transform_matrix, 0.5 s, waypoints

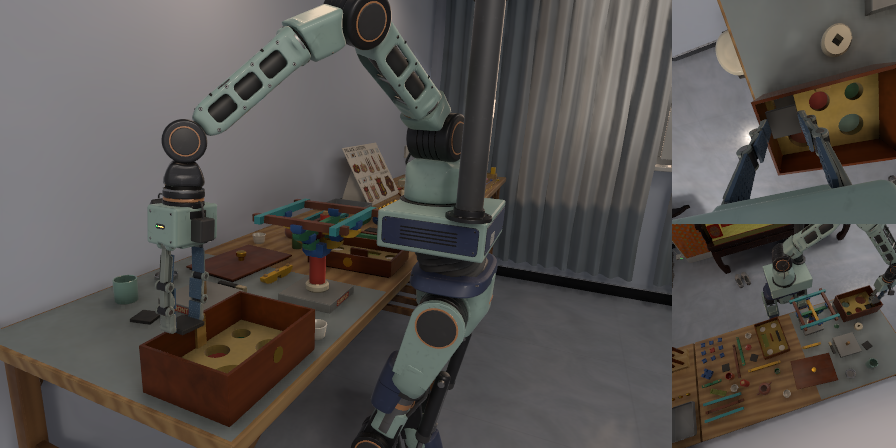R 291 532 929, 0 9 -100, 0 -100 -9, 49. Base. Camera -245 1054 1273, 43 -87 -25, -89 -45 3
matrix: 1.000 0.000 0.001 0.291 0.000 -0.996 0.087 0.532 0.001 -0.087 -0.996 0.929; gripper: 0.049
base: 0.000 0.000 0.000

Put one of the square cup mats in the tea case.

matrix: 1.000 0.000 0.000 0.290 0.000 -0.996 0.088 0.530 0.000 -0.088 -0.996 0.888; gripper: 0.039
